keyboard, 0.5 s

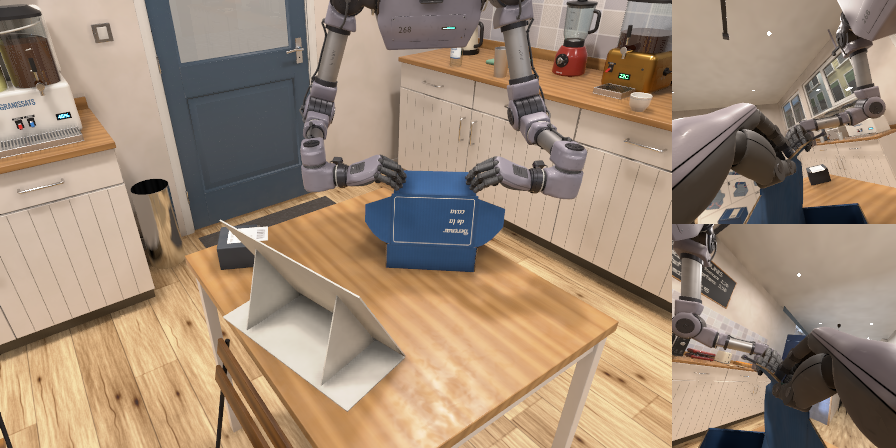R 147 560 1167, 87 49 5, 47 -80 -37, 2, tips 16 38 123, 21 56 126, 5 55 125, -11 49 121, -29 52 109. L 332 559 1140, -82 50 30, 56 80 22, 2, tips 16 -37 124, 21 -54 125, 5 -53 125, -11 -45 120, -29 -50 109. Base. Camera 810, -2 51 86, 100 4 0

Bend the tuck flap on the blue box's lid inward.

R> d1 f15 w7 k21 j3 x2 ring 0 2 0 L> d1 f15 w7 k21 j3 x2 thumb -1 0 1
